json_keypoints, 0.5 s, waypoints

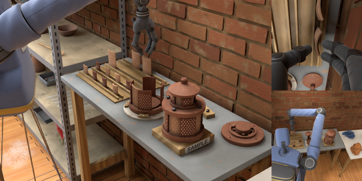R 715 174 147, 5 2 -100, 92 39 5, 20, tips 0 -22 177, 15 20 178, -15 20 178. Base. Camera 332 -1576 826, 16 88 -45, 98 -20 -3
{"arm": {"points": [709.1, 171.7, 266.9, 696.3, 165.7, 146.0, 733.1, 181.4, 148.0], "thumb": [0.0, -22.3, 176.7], "index": [15.2, 20.2, 178.4], "middle": [-15.2, 20.2, 178.0]}, "base": [0.0, 0.0, 0.000]}

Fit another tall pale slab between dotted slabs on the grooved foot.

{"arm": {"points": [709.9, 172.8, 221.4, 697.8, 168.1, 100.5, 734.3, 183.8, 102.8], "thumb": [0.0, -22.4, 176.7], "index": [15.2, 20.3, 178.4], "middle": [-15.2, 19.5, 178.0]}, "base": [0.0, 0.1, 0.001]}
